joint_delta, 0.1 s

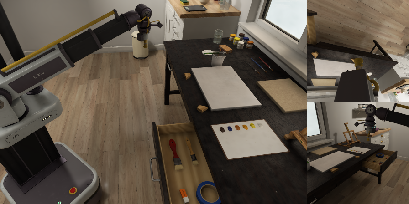R joints -68 107 132 141 6 -102 170, 309 689 414, -6 12 -99, -98 19 8, 40. Torso joints 512. Camera 1010 -124 915, -48 60 -65, 78 62 0

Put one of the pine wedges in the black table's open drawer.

R499481510509493534430500
